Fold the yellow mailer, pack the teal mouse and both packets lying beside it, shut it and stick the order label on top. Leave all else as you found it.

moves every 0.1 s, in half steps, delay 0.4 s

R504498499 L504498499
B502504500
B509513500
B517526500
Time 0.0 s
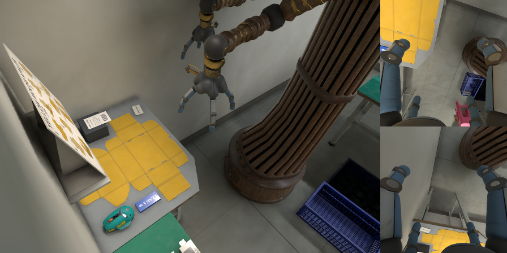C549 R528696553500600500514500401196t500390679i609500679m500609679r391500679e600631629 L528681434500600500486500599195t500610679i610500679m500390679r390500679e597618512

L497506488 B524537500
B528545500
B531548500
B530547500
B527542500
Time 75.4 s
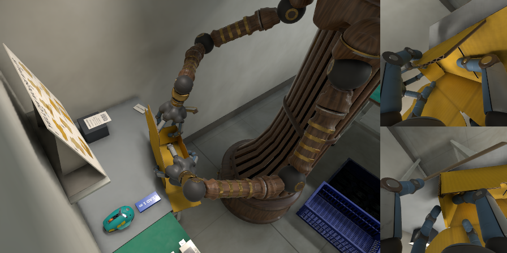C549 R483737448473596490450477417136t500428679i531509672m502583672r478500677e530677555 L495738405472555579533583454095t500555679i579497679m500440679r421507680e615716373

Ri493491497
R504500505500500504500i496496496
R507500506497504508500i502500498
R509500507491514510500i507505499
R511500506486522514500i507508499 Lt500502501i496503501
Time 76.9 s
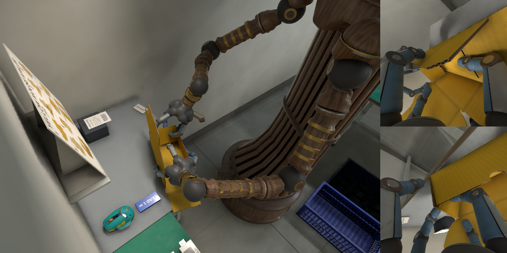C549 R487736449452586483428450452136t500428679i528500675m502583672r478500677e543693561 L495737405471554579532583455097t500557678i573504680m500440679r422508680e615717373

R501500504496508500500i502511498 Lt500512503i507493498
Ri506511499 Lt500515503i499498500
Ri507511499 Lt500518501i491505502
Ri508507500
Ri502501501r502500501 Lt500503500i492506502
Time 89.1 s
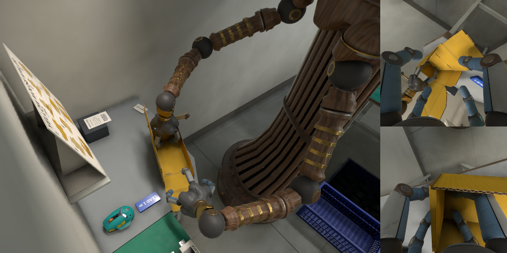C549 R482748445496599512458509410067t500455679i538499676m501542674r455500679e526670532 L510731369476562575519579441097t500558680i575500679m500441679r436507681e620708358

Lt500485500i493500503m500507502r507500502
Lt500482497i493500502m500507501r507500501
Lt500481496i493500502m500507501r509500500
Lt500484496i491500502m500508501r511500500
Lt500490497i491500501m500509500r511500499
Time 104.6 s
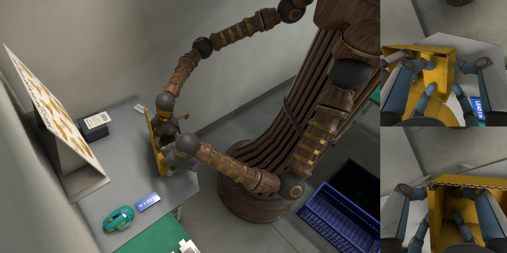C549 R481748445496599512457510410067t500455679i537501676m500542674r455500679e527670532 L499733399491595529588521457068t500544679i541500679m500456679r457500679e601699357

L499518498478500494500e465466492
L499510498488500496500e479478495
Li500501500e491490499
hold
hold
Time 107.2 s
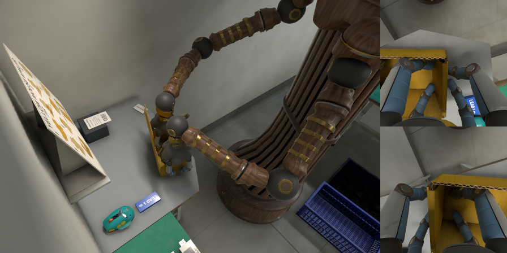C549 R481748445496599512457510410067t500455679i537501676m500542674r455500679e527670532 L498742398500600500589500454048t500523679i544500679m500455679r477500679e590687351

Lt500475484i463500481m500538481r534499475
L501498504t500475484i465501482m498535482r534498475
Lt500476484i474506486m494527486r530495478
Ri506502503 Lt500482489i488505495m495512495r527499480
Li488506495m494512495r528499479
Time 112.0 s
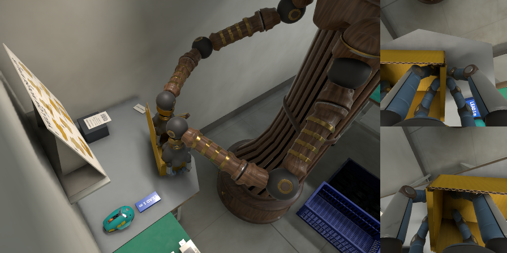C549 R482747446495599512456508411056t500464679i535501678m500539678r464500679e527670533 L498744398500600500589500454023t500520679i522500679m500478680r480500679e590687352

R501440504495502498500t500489505i513500507m500509506r488500506e487474511 Li503501499m499499499r501499500
R500434506490500495500m500513509 Lt500496499i507501500m498497500r502498500
R498430512485500495500t500485507i519498509r482501508 Lt500496498i508500500m498496501r501499500
R502436516485500495500t500495502i508499503r493500503 Li506500501m498496502
R509448529488500496500t500499500i502500500r499500500
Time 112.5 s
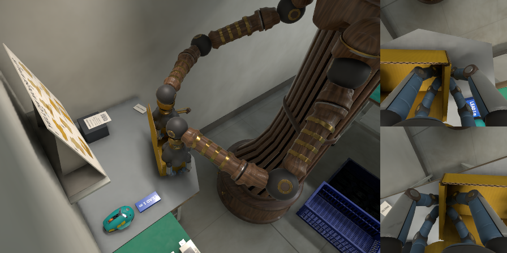C549 R482736447495599512454509412019t500481672i517501671m500520670r482499671e524666536 L498744398500600500589500454019t500521680i518500679m500482678r480501679e590687351

R515464539492500497500i499500499
R519478544 Lt500504501i494500500m502504499
R520484546i499500500e501496540 Lt500507502m503507498
R519486544e494476545 Lt500507502i493500499m504509497
R515490537e493474537 Lt500501501i497500500m502509498
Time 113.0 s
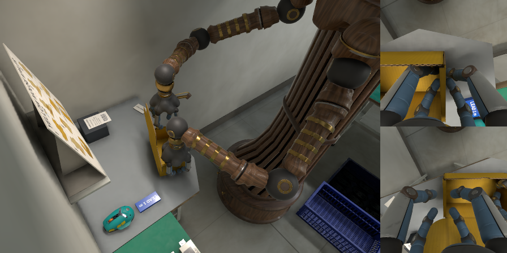C549 R483721450498600501454500411048t500466679i535500680m500533679r465500679e523665545 L498744398500600500589500454020t500517678i525500679m499478679r481499679e590687352

R508494520e496484517 Lt500497499i497499499m500506498
Lm496501500r500500499
Li499499499m494496500
Li501500500m492493501
Lt500498500m496494500r501499499
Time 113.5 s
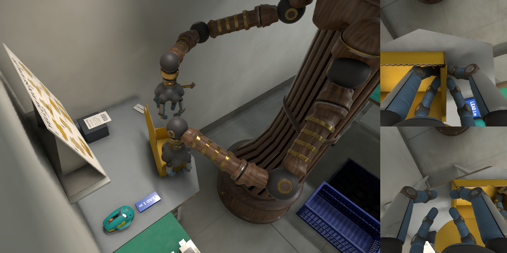C549 R487716461499600500454499411048t500466679i534500679m500533679r466500679e523662558 L498744398500600500589500454020t500524680i520500679m503484678r480500679e590688351

R503498503 L503496503t500499500i501500500m499500500
L503492503t500501500i499500500m504505499r500500501
Lt500502500i501500500m504504500r498500501
L501496502t500503500m503502499r497500500
Lt500503500i503500500m501499500r497500500
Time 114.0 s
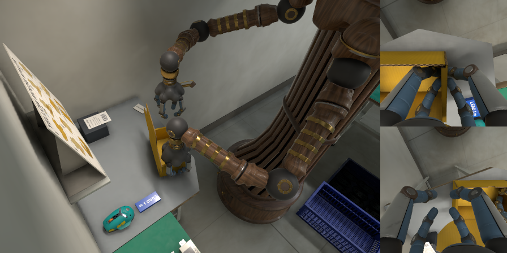C549 R487716462500600500454500411048t500466679i534500679m500533679r466500679e523662559 L498744398500600500589500454021t500520679i519499679m497479679r480500679e590687351

Lt500505500i504500500m500497500r496500500
Lt500509500i510500500m499488500r491500500
L503496501i510500500m499488500
L503480501m499489500
L503456501e484472487
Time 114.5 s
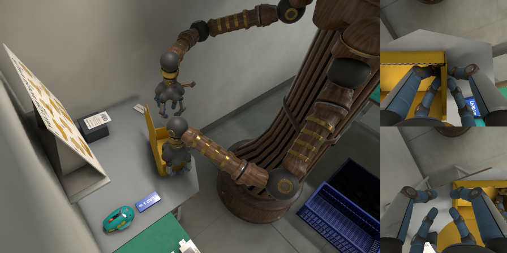C549 R488716462500600500454500411048t500466679i534500679m500533679r466500679e523662559 L498743398500600500589500454022t500523679i521499679m502482678r477500679e590687351

L501438504i502501500e477442468
L503428503e470420458
L509428494500504504500e488430458
L516434481501512508500e513456463
L525450466501518513500
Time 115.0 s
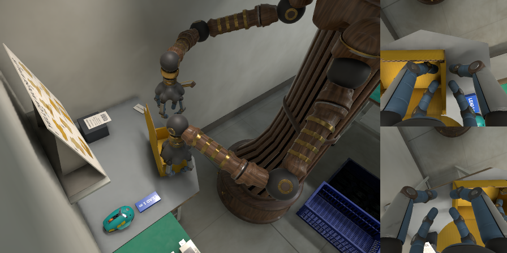C549 R488716462500600500454500411048t500466679i534500679m500533679r466500679e523662559 L498737398500600500589500454043t500532679i531499679m501469678r469500679e588681348

L534468454498524518500
L536480449498526522500
L536482449498528522500
L536484449497528520500
L536484449497526520500e593498468
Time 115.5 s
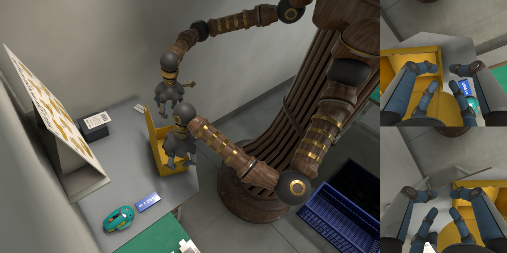C549 R488716462500600500454500411048t500466679i534500679m500533679r466500679e523662559 L502721393491600499584507445044t500532679i532500679m501468678r469500679e596671336

L532484455498524518500
L527486464500520515500
L516492481499512509500
L506496493
L501498502500500500500
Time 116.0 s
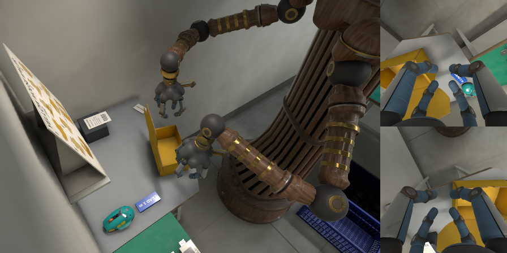C549 R488716462500600500454500411048t500466679i534500679m500533679r466500679e523662559 L510717380473596502566520427044t500532679i532500679m501468678r469500679e617672328

L501498502
hold
hold
hold
L503498501
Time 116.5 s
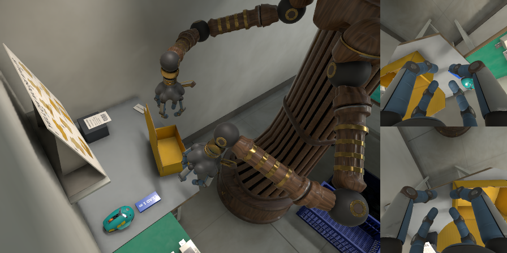C549 R488716462500600500454500411048t500466679i534500679m500533679r466500679e523662559 L513716374466594504557524421044t500532679i532500679m501468678r469500679e628672326

hold
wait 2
R501500502
Re500496496 Le499498503
Re503492497 Le500494504
Re503490497 Le500490506
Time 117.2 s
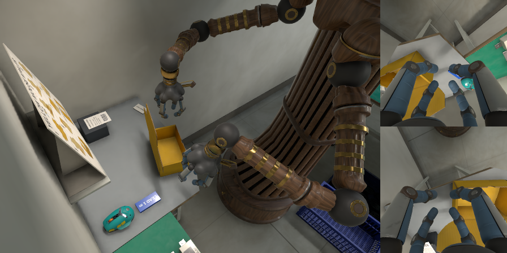C549 R488716462500600500454500411048t500466679i534500679m500533679r466500679e523662559 L513716374466594504557524421044t500532679i532500679m501468678r469500679e628672325

R503500503e505488496 L503500503e503488507
Re505484496 Le503484507
Re507482495 L501500502e504482509
Re507480495 Le504480511
Re507476495 Le504478511
Re507476495 Le504478511
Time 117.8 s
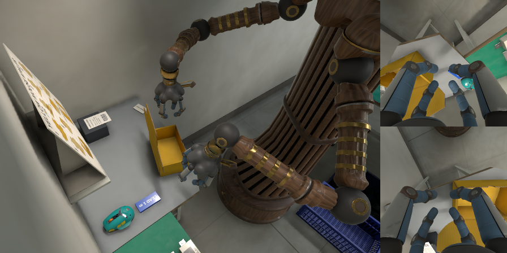C549 R488716462500600500454500411048t500466679i534500679m500533679r466500679e524659559 L513716374466594504557524421044t500532679i532500679m501468678r469500679e629669327

Re509476494 Le504478511
Re509476494 Le504476511
Re509478494 Le504476509
Re507478495 Le502478510
Re506478493 Le501480508
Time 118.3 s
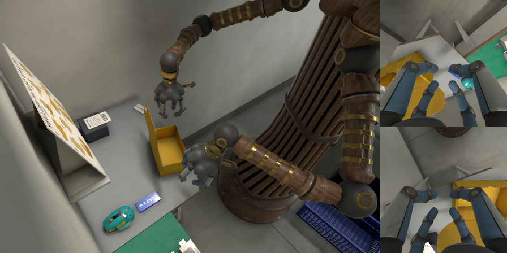C549 R487716462500600500454500411048t500466679i534500679m500533679r466500679e527652559 L513716374466594504557524421044t500532679i532500679m501468678r469500679e632663330

Re504482494 Le501482508
Re504486494 L503496503e498486507
Re502488495 L503496503e498488505
R501496502 Le497492503
L501496502
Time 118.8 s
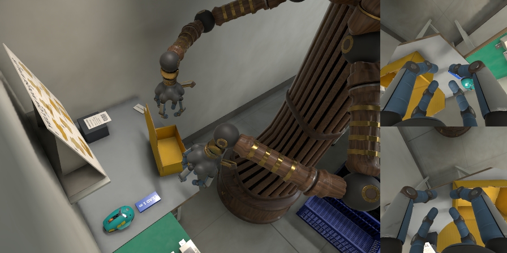C549 R487716462500600500454500411048t500466679i534500679m500533679r466500679e528647558 L513716374466594504557524421044t500532679i532500679m501468678r469500679e633658332

hold
R503496503
hold
hold
hold
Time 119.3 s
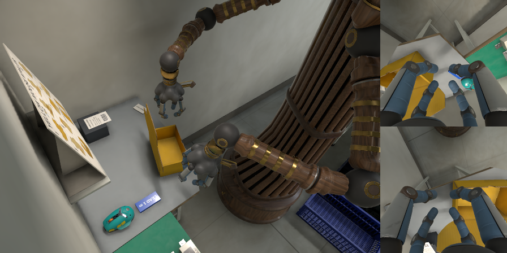C549 R487716462500600500454500411048t500466679i534500679m500533679r466500679e529645558 L513716374466594504557524421044t500532679i532500679m501468678r469500679e634655333

R503498503 L503498503
R505498507 L505498507 B502502500
R507498512 L509498512 B504504500
R508500514 L510498513 B505506500
R511500517 L511498517 B506507500
R517498521 L515498522 B508509500
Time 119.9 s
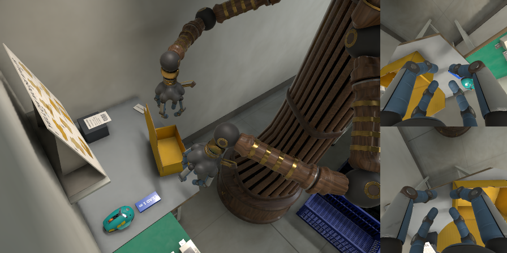C549 R488716462500600500454500411048t500466679i534500679m500533679r466500679e529645558 L513716374466594504557524421044t500532679i532500679m501468678r469500679e634655332

R518498525 L517498526 B509510500
R517498526 L517498526 B509510500
R517498528 L517498528 B510511500
R519498527 L518498529 B510512500
R517500528 L517498528 B510511500
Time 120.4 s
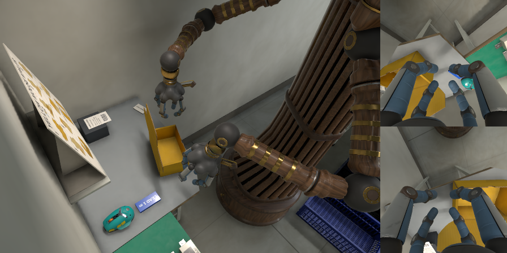C549 R488716462499600500454499411048t500466679i534500679m500533679r466500679e528647559 L513716374466594504557524421044t500532679i532500679m501468678r469500679e632657329

R517500526 L518498525 B510510500
R517498526 L518498525 B509510500
R515498522 L514498525 B508509500
R514498518 L512498519 B507508500
R510498515 L510496515 B505506500
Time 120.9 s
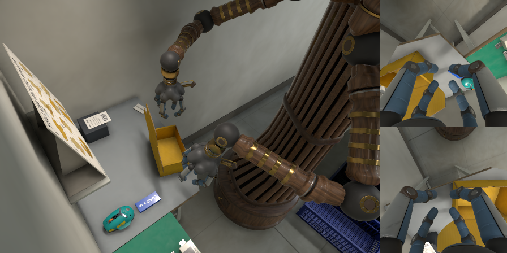C549 R488716462499600500454499411048t500466679i534500679m500533679r466500679e527649559 L513716374466594504557524421044t500532679i532500679m501468678r469500679e630658325

R507498512 L508498510 B504505500
R506498509 L507498508
hold
R503500503
R503498503
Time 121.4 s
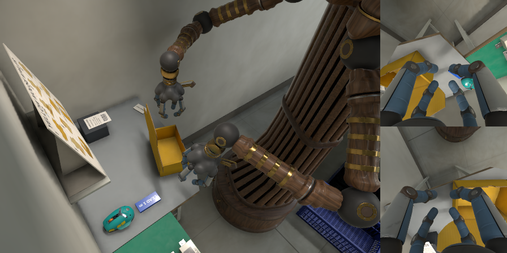C549 R487716462499600500454500411048t500466679i534500679m500533679r466500679e526650559 L513716374466594504557524421044t500532679i532500679m501468678r469500679e627660320

hold
hold
hold
Le489484489
Le481464473
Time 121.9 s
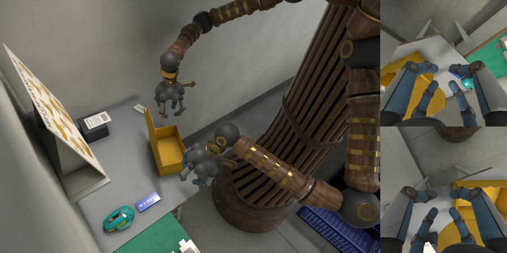C549 R488716462500600500454500411048t500466679i534500679m500533679r466500679e526650559 L513716374466594504557524421044t500532679i532500679m501468678r469500679e627660320

Le478450466
Le476446466
Le475446469
Le473446470
Le472444472
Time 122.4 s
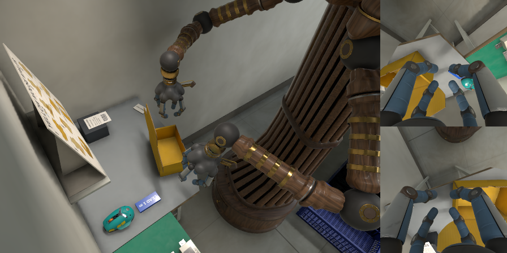C549 R488716462500600500454500411048t500466679i534500679m500533679r466500679e526650559 L513716374466594504557524421044t500532679i532500679m501468678r469500679e626656317

Le471444475
Le470444478
Le469444480
Le478460487
hold
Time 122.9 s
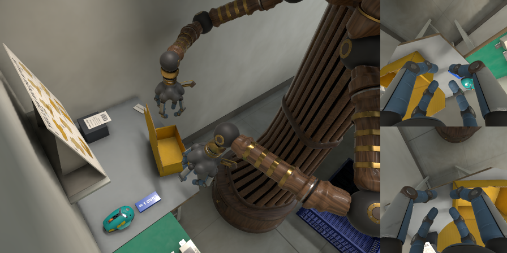C549 R487716462500600500454500411048t500466679i534500679m500533679r466500679e526650559 L513716374466594504557524421044t500532679i532500679m501468678r469500679e618638307

hold
hold
Re513522490
Re525544482
Re528550478
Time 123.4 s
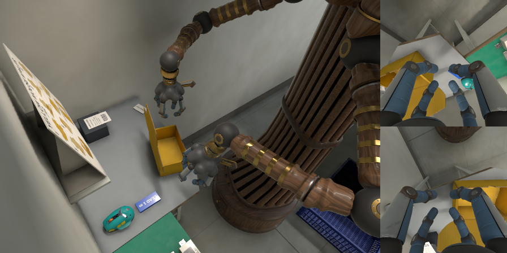C549 R487716462500600500454500411048t500466679i534500679m500533679r466500679e526650559 L513716374466594504557524421044t500532679i532500679m501468678r469500679e614630304

Re527546476
Re528542474
Re528540474
Re528540472
Re527538470
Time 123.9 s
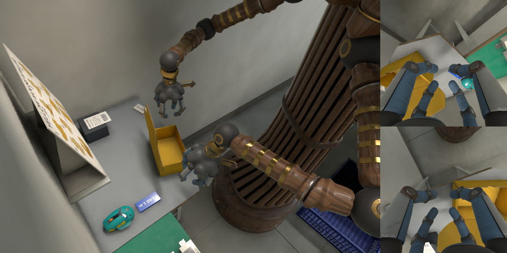C549 R488716462500600500454500411048t500466679i534500679m500533679r466500679e531658557 L513716374466594504557524421044t500532679i532500679m501468678r469500679e614630304

Re521526477
hold
hold
Lt500503499i503500500m499502500r502500500
Lt500513499i507500499m499507500r507500500
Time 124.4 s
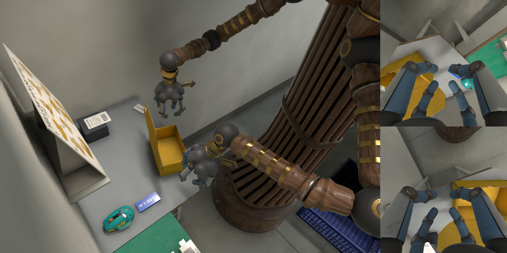C549 R488716462500600499454500411048t500466679i534500679m500533679r466500679e539669550 L513716374466594504557524421044t500532679i532500679m501468678r469500679e614630304

Lt500513499i507500499
Lt500516500i508500499m500507500r507500500
Lt500513501i510500501m500507500r507500500
Li511500501m500507500r507500500
Li512500502m500507500r507500500
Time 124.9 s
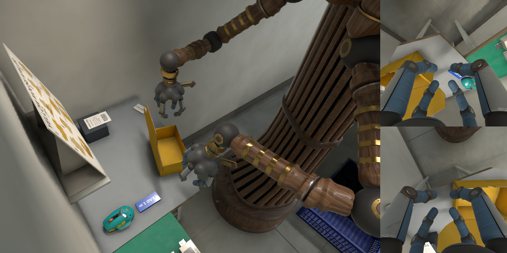C549 R487716462500600500454500411048t500466679i534500679m500533679r466500679e540671549 L513716374466594504557524421048t500539678i535500678m500471679r472500679e614630304

Li510500501m500507500r507500500
Lm500507499r507500499
Lm500506500
Lr503500500
hold
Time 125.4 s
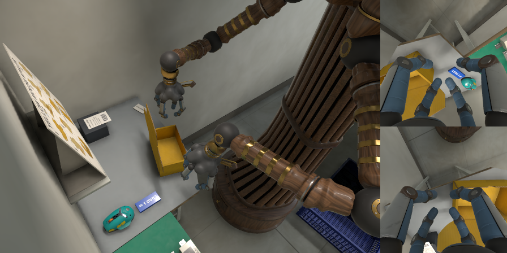C549 R487716462500600500454500411048t500466679i534500679m500533679r466500679e540671549 L513716374466594504557524421054t500554679i550500679m500481679r482500679e614630304

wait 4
L501498504
hold
hold
L501498502
hold
Rt500485500i507500499m500493501r507500501
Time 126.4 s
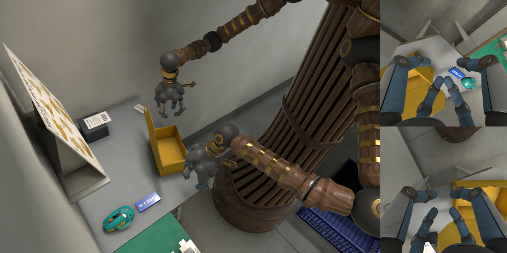C549 R487716462500600500454500411048t500466679i534500679m500533679r466500679e540671549 L513716374466594504557524421048t500555679i554500679m500487679r487500680e614630304

hold
Rt500484500i508500499m500493500r507500500
Ri510500500m500493500r507500500
Ri511500501m500493500r507500500
Rt500499500i510500501m500493500r507500500
Rm500493500r507500500
Rm500493499r507500499
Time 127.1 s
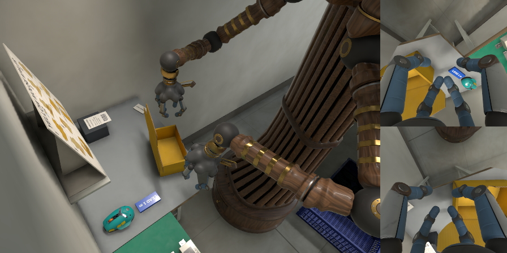C549 R487716462500600500454500411058t500450679i541500678m500527680r473500679e540671549 L513716374466594504557524421048t500555679i554500679m500487679r487500680e614630304

Rm500492499r507500499
Rr506500499
Rr504500500
hold
hold
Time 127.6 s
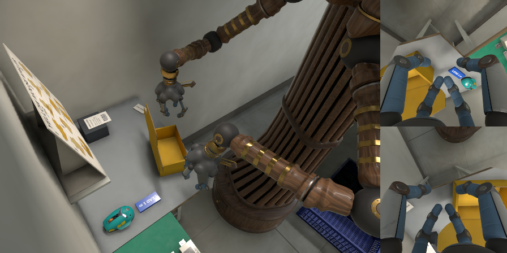C549 R487716462500600500454500411050t500447679i552500679m500517680r482500679e540671549 L513716374466594504557524421048t500555679i554500679m500487679r487500680e614630304

hold
hold
R503498503
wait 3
R488506518500510504500e494492513 L479500485500494500500
R472516533502520510500e494486528 L454500464500490500500
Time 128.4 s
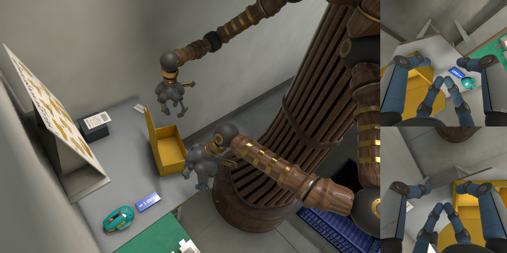C549 R488716462500600500454500411046t500448679i552500679m500513679r487500679e540671549 L513716374466594504557524421048t500555679i554500679m500487679r487500680e614630304

R459522544503526514500e503492529 L435500450500486500500
R453524549502530516500e513504521 L426500443500482500500
R453524549500532517500e517512517 L423500440500482500500
R455524550502532516500 L422500438499482503500
R455526550503532518500 L420502439499480503500
R453526549503532518500 L420506445498480501500e442504521
